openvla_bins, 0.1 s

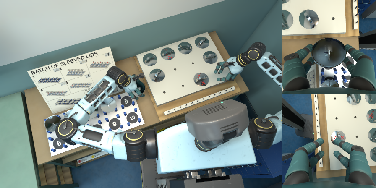R 412 -98 1156, -42 40 82, -28 -91 30, 25, tips 19 -21 131, 19 21 131, -19 20 131, -19 -21 131. L -20 -27 1182, 40 25 88, 29 88 -38, 75, tips 19 45 131, 19 -46 131, -19 -47 131, -19 46 131. Base. Camera 2057, 0 -36 -93

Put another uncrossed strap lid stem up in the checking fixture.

140 130 129 133 145 119 58 128 128 128 128 128 128 128 128 128 128 128 128 117 134 131 123 110 133 138 128 128 128 128 128 128 128 128 128 128 128 128 128 128 128
